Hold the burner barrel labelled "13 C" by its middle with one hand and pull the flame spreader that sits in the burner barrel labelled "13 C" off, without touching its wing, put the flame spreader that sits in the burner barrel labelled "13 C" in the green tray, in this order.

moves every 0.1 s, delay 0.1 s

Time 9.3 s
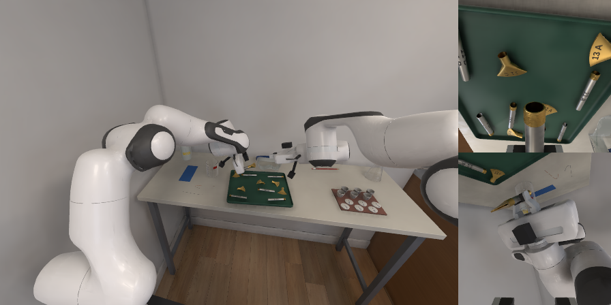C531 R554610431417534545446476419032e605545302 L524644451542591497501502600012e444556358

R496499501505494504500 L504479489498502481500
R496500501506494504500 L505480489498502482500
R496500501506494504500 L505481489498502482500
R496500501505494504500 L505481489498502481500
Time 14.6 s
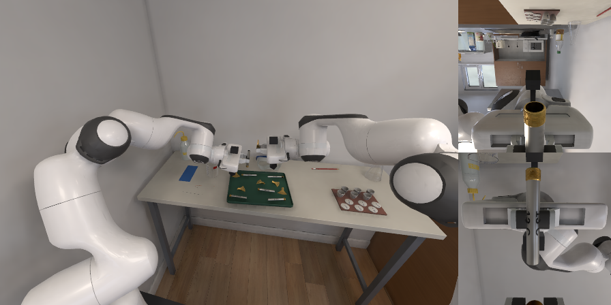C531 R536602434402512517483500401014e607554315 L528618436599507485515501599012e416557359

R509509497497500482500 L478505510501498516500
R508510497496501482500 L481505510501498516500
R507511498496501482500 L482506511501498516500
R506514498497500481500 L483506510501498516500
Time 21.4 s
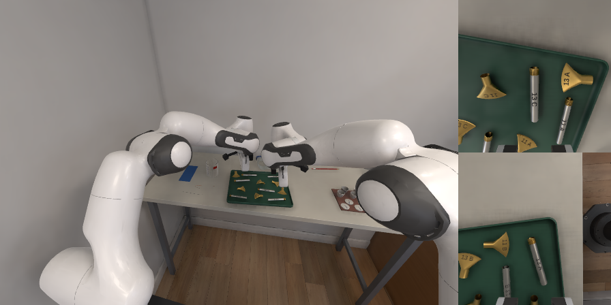C531 R569641422517598496478500403026e590554313 L523647459501600500492500600026e454567365

hold
hold
hold
hold
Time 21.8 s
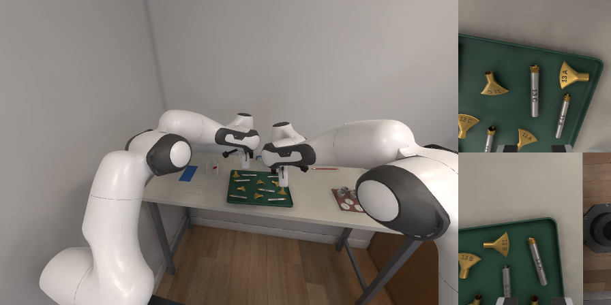C531 R569641422517598496478500403026e590554313 L523644459500600500492500600026e454566365

hold
hold
hold
hold
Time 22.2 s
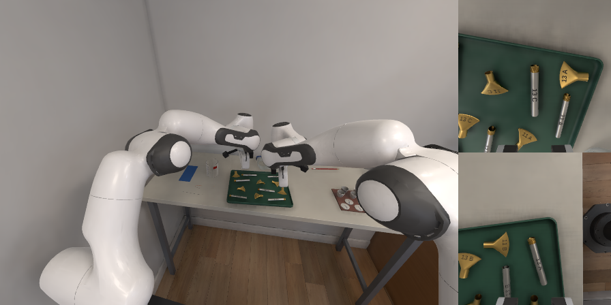C531 R569641422517598496478500403026e590554313 L523644459500600500492500600026e454566365

hold
hold
hold
hold
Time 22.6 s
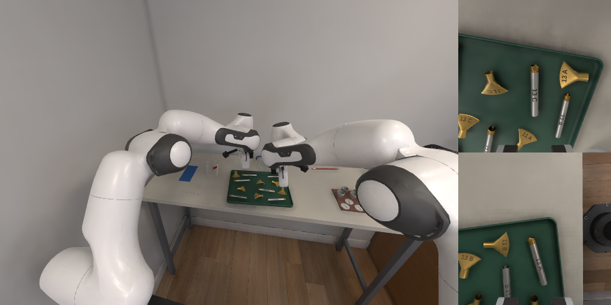C531 R569641422517598496478500403026e590554313 L523644459500600500492500600026e454566365

done
